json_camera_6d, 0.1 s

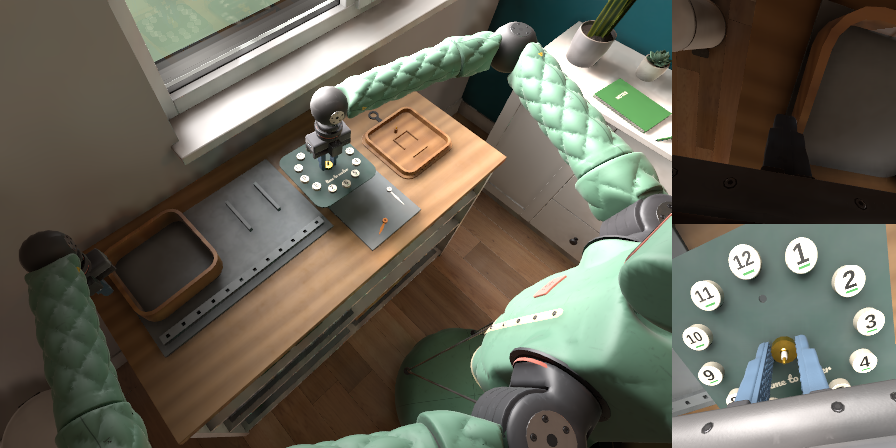R -23 -171 1072, -4 50 87, 85 -45 29, 24. L -544 156 905, -1 48 88, 71 -61 34, 0. Base. Camera 968, 1 -48 -88
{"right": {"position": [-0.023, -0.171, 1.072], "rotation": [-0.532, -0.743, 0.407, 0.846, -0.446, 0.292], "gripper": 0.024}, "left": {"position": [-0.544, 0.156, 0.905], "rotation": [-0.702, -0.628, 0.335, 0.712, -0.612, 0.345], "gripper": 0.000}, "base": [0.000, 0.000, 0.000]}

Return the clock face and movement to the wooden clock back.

{"right": {"position": [0.022, -0.197, 1.088], "rotation": [-0.553, -0.733, 0.396, 0.833, -0.479, 0.278], "gripper": 0.000}, "left": {"position": [-0.544, 0.156, 0.905], "rotation": [-0.702, -0.628, 0.334, 0.712, -0.612, 0.344], "gripper": 0.000}, "base": [0.000, 0.000, 0.000]}
